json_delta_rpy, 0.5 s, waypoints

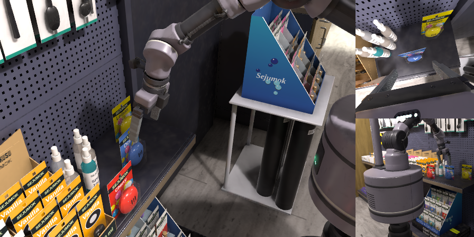R 641 184 171, 26 0 -97, 1 -100 0, 110. Camera 192 845 749, 37 -73 -57, -89 -46 0

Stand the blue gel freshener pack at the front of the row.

{"arm": {"position": {"x": 39.9, "y": 0.3, "z": -86.8}, "rotation": {"roll": 0.0, "pitch": 0.4, "yaw": 2.1}}}
